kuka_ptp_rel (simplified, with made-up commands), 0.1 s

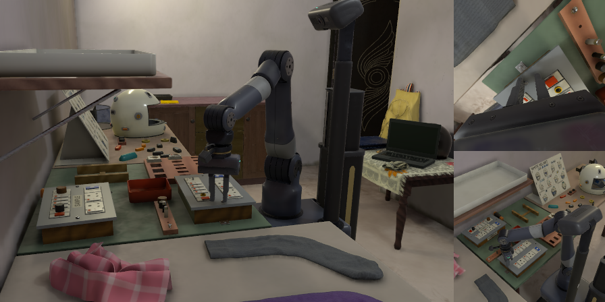R joints -42 18 89 0 73 154, 358 266 51, 0 0 -100, 92 -38 0, 25. Torso joints 358. Base. Camera 614 1330 462, -24 -94 -25, -97 25 1

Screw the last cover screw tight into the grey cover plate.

PTP_REL {A1 0.31, A2 0.90, A3 -1.30, A4 -0.02, A5 0.48, A6 -10.28}
